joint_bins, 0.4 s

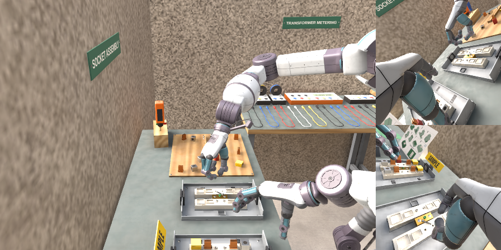R joints 95 33 -95 100 68 -40 33, 684 89 938, -12 18 -98, 71 71 4, 2, tips 24 42 133, 27 75 135, 9 54 92. L joints 62 89 -70 131 25 -26 49, 557 344 971, 31 -4 -95, -84 45 -30, 119, tips 22 14 152, 30 -130 154, 6 -130 154. Torso joints 514. Base. Camera 698 1068 1592, 8 -91 -41, -100 -9 -1

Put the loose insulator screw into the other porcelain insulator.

115 123 127 121 113 134 133 4 128 128 128 128 128 128 128 128 128 128 128 128 129 128 127 128 255 128 128 128 128 128 128 128 128 128 128 128 128 128
